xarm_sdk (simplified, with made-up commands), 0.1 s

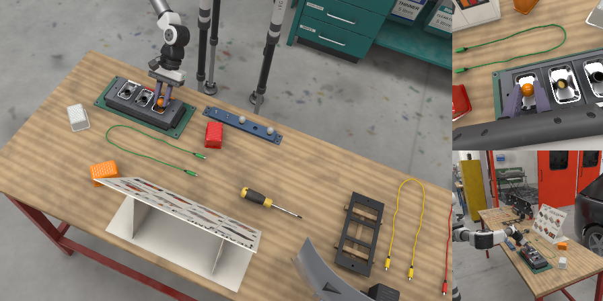R 700 -173 72, 57 -11 -82, -20 -98 0, 22. Base. Camera 1458 122 1106, -52 -4 -86, -20 98 8
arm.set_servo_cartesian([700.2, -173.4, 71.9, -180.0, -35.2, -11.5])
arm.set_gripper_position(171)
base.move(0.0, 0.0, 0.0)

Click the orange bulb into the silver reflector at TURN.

arm.set_servo_cartesian([700.0, -173.6, 72.2, -180.1, -35.2, -11.5])
arm.set_gripper_position(264)
base.move(0.1, 0.0, 0.0)
